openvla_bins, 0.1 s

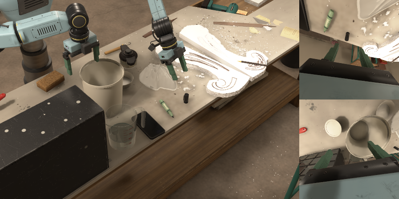R -246 -130 1523, -1 73 69, 75 -45 49, 110. L 125 -110 1697, 35 84 41, 62 -54 57, 62. Camera 1975, 1 -73 -69

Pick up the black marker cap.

128 128 128 128 128 128 255 130 140 131 126 127 126 143
